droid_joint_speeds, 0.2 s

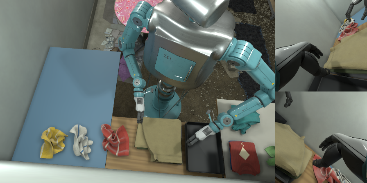R joints -3 24 -45 104 -47 -24 64, 391 -48 134, 52 25 -82, 74 36 57, 50, tips 15 14 125, 21 79 125, 4 79 126. L joints -17 62 -24 113 -27 -8 74, 368 283 155, 38 -19 -91, -81 41 -42, 55, tips 15 -12 125, 21 -82 125, 4 -81 125. Torso joints 438. Base. Camera 665 57 1213, -36 -17 -92, -47 88 2

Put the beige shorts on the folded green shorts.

[-0.01, 0.00, 0.00, 0.01, -0.01, 0.00, 0.00, 0.48, 0.000, 0.000, 0.000, 0.000, 0.000, 0.000, 0.000, 0.000, 0.000, -0.03, 0.00, 0.03, 0.01, -0.01, 0.00, 0.00, 0.43, 0.000, 0.000, 0.000, 0.000, 0.000, 0.000, 0.000, 0.000, 0.000, 0.000, 0.098, 0.091, -0.59]
